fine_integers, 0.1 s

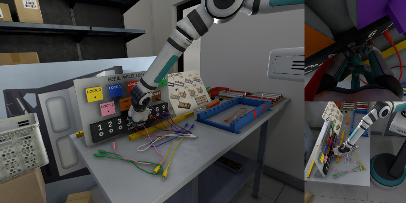R 593 537 62, 67 0 -74, -64 -51 -58, 24, tips 0 16 122, 12 3 144, -15 -20 76, 12 -15 98, -11 3 145. Base. Camera -194 640 386, 94 -23 -27, -25 -97 -7
59251,53679,6156,-22898,13083,-8848,2382,0,1635,12223,1152,264,14442,-1475,-1991,7626,1153,-1459,9837,-1078,319,14465,0,0,0

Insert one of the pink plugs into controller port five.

59517,53770,6248,-22916,13068,-8856,3105,0,2745,10450,-340,43,13685,-1268,-1703,9225,1237,-1679,9421,464,90,13625,4,-2,-1
